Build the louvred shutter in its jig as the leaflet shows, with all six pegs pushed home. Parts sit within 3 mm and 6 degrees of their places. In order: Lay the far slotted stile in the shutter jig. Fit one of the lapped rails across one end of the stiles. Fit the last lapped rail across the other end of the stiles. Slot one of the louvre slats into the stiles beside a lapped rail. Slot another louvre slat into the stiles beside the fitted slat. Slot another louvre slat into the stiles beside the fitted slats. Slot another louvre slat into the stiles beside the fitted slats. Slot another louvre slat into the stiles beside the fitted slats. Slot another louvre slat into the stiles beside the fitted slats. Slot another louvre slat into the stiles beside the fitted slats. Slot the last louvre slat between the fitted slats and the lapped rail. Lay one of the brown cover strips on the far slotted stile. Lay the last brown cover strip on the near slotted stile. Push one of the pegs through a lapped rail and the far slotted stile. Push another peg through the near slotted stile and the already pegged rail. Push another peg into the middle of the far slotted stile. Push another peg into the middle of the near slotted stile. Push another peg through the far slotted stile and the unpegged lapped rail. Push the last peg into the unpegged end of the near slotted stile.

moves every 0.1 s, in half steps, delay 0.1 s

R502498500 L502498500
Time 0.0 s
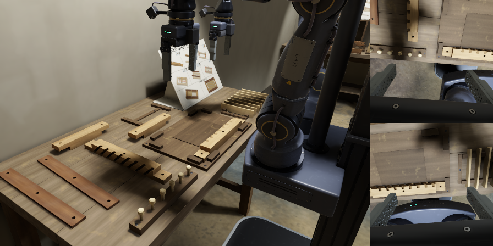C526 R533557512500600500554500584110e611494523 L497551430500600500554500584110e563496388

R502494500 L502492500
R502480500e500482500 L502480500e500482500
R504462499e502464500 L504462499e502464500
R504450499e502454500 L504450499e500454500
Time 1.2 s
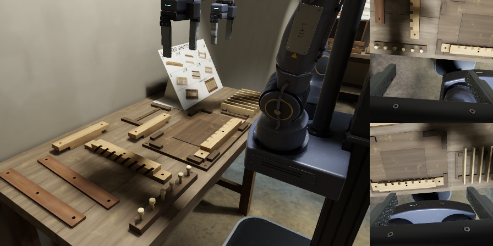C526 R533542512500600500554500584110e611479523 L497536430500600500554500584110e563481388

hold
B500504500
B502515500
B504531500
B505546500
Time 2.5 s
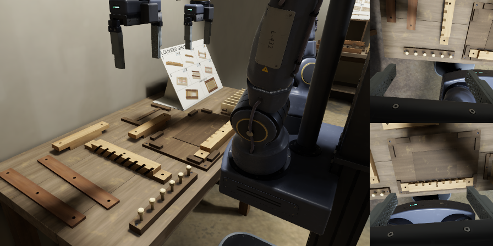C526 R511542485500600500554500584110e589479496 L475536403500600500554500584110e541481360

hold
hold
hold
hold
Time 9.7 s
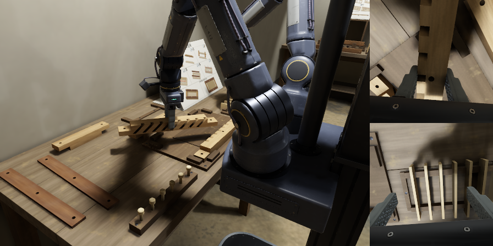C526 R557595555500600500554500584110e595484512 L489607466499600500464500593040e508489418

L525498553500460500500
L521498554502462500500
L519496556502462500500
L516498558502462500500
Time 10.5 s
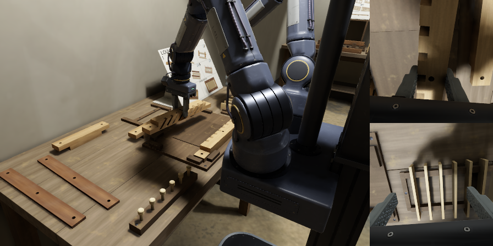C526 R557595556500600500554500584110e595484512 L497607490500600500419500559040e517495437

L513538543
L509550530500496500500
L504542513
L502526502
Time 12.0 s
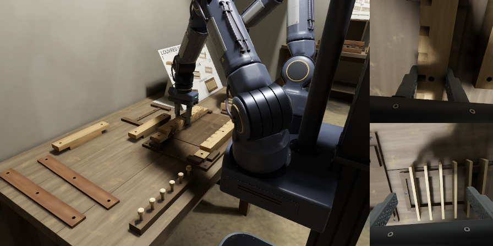C526 R557595556500600500554500584110e595484512 L499620497500600499416500554040e518503448

L496508499
L496506499
L498502500
L498504498
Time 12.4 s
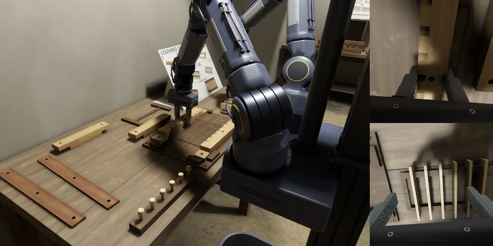C526 R557595555500600500554500584110e595484512 L499621497500600500416500554040e517504448

hold
L498502498
hold
hold
L500498498500500500500
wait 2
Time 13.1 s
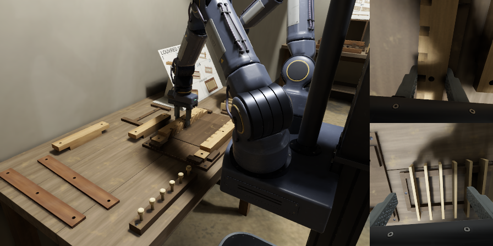C526 R557595556500600500554500584110e595484512 L499622497501600501416500554040e516504448

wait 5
L500498498500500500510
L500498498500500500509
hold
hold
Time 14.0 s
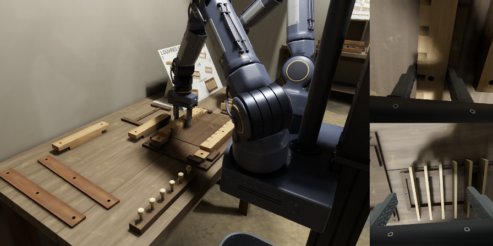C526 R557595556500600500554500584110e595484512 L499622497501600501416500554050e516504448

L501498496
L501492496500500502500
L498482498
L500468498
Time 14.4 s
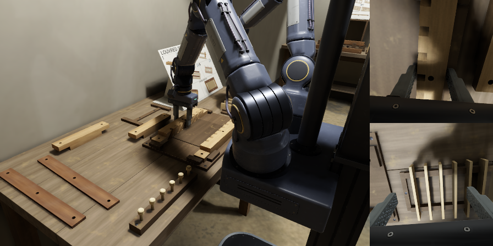C526 R557595556500600500554500584110e595484512 L499620497500600500416500554049e517503447

L494458497500500500511
L477452490
L454454484
L429464476
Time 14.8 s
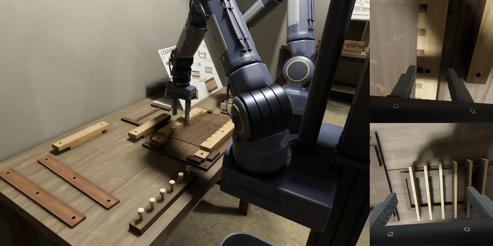C526 R557595556500600500554500584110e595484512 L494611496500600500416500554056e516499442

L412478471
L402492467
L406500470
L414508471
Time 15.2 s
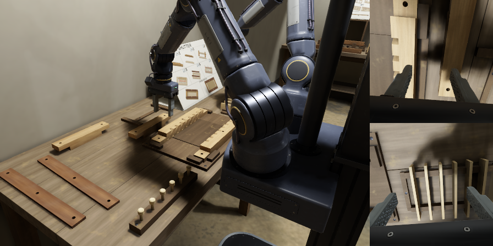C526 R557595556500600500554500584110e595484512 L475609490500600500416500554060e507501438

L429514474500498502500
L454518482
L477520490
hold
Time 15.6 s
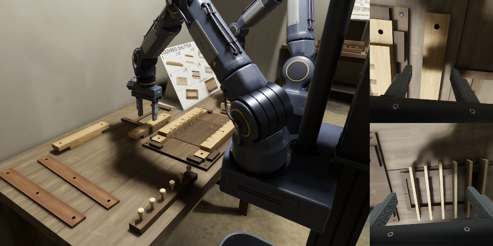C526 R557595555500600500554500584110e595484512 L464613487500600500415500553060e501505438

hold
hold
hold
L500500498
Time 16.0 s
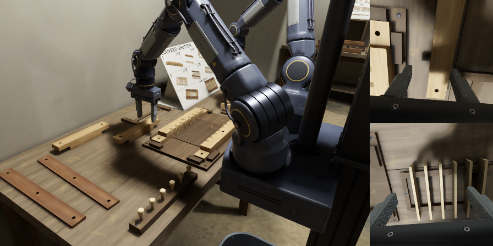C526 R557595555500600500554500584110e595484512 L464613487499600500415500553060e501505438

L498500498
L490500496500502500500
L481504493
L472514487500504500500
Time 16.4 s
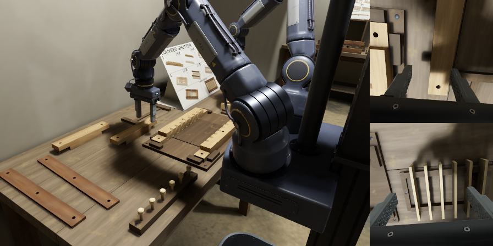C526 R557595556500600500554500584110e595484512 L462613487499600500416500554060e500506438

L465528482
L471544481
L481552479
L491542484
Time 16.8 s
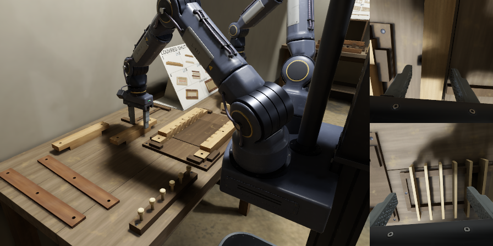C526 R557595556500600500554500584110e595484512 L456622483500600500417500555060e495511438

L496524489
L499508494
hold
hold
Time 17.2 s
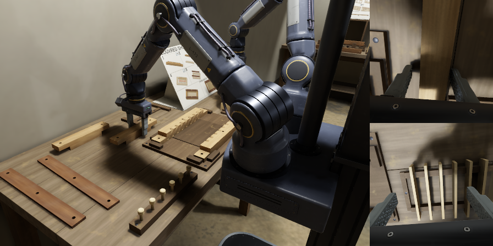C526 R557595555500600500554500584110e595484512 L456625482499600500417500555060e493513439

L500498498500500500467
hold
hold
hold
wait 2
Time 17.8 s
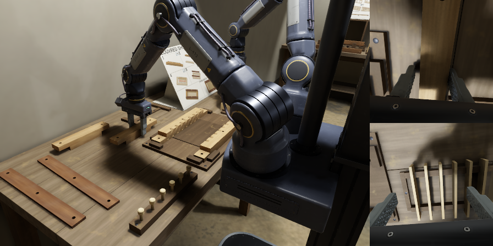C526 R557595555500600500554500584110e595484512 L456625482500600500417500555040e493513439

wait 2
L500496498
L500486498
L500472498
L502452498
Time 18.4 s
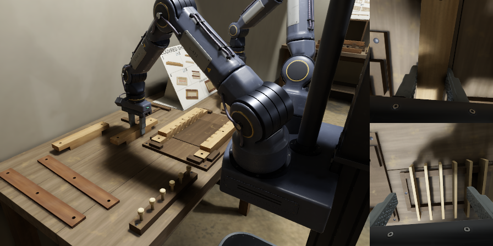C526 R557595556500600500554500584110e595484512 L455623482500600500417500555040e494511438

L508438501
L527432511
L548440518500504500500
L561458525500518500500e527474495
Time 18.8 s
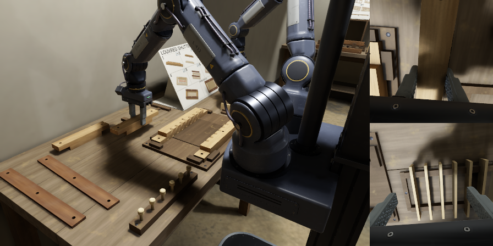C526 R557595555500600500554500584110e595484512 L459612484499600500417500555040e500504435

L561476525500530500500
L560488527500538498500
L564492527500540498500
L565494525500540500500
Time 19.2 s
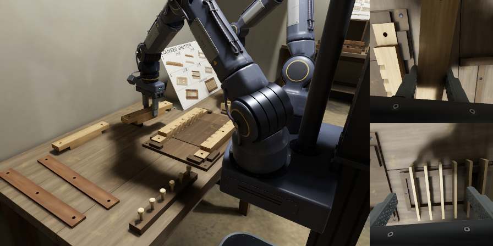C526 R557595555500600500554500584110e596484512 L472607489500600500431500572040e504501435

L563496525500538500500
L565498525500538500500
L563498525500538500500
L564498527500540500500
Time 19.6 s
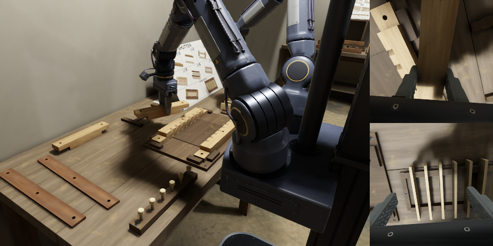C526 R557595556500600500554500584110e595484512 L485607495500600500453500588040e508500437

L563498525500540498500
L563498525500540498500
L561498525500538500500
L562498527500538500500
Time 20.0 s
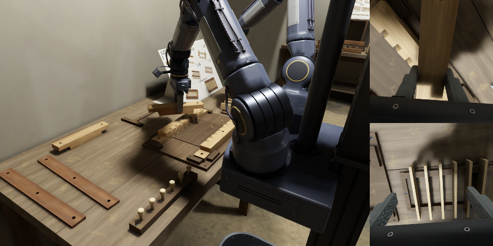C526 R557595556500600500554500584110e595484512 L498607500500600500480500598040e512500440

L563498525500538500500
L563498525500540500500
L565498525502540500500
L563498525502538500500
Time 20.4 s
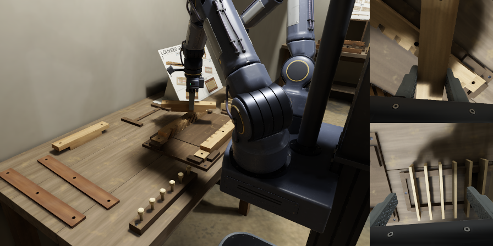C526 R557595556500600500554500584110e595484511 L511607506500600499508501600040e516501444

L565498525500540500500
L560498527500540500500
L562502527500540498500
L563502525500538498500
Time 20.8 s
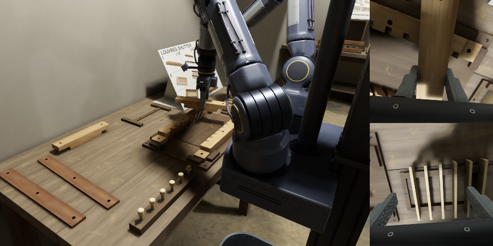C526 R557595556500600500554500584110e595484512 L524607512500600500536500593040e520503448

L563508525500534500500
L561520525502520500500
L554534519
L532536512
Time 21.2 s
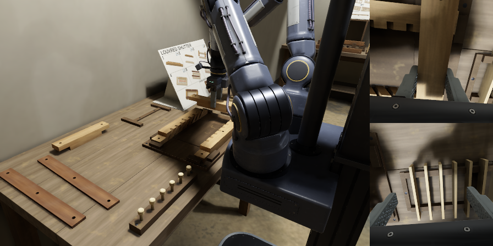C526 R557595556500600500554500584110e595484511 L537610517500600500554500584040e526508454

L512530502500500500500e501522518
L500518498
hold
hold
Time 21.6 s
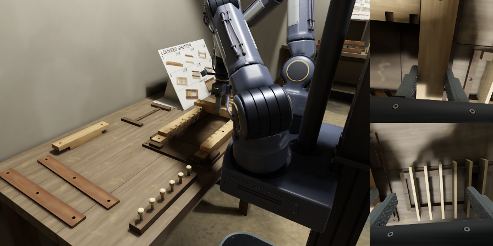C526 R557595556500600500554500584110e595484512 L539616518500600500554500584040e526511457

L501496496
L505492495
L510490491502500502500
L512494490
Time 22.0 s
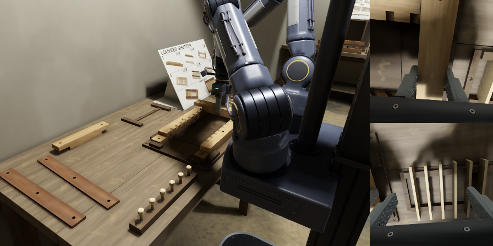C526 R557595556500600500554500584110e595484512 L540615518500600500554500584040e526510456

L512502490502500502500
L507502493
hold
hold
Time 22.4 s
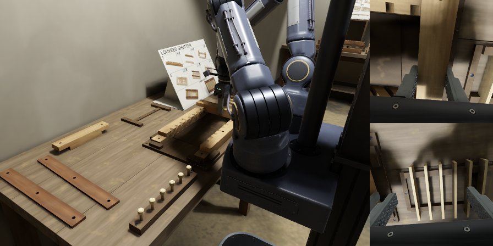C526 R557595556500600500554500584110e595484512 L542616517499600501554500584040e528509456

hold
L500500498
L500506498500498500500
L501510496
L501510496
L501508496
